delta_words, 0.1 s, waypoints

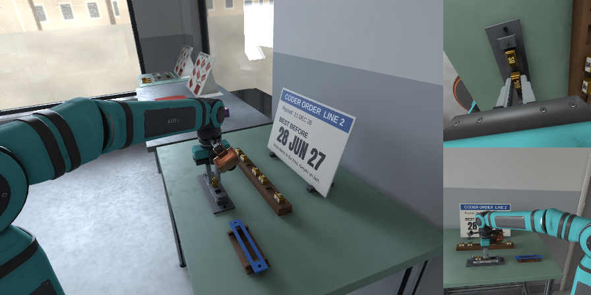R -58 473 715, 0 100 0, 95 0 32, 17. Camera 524, -3 45 89, 100 7 0

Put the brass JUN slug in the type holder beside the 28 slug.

R down 4 away 1 tipaway 0 close 17
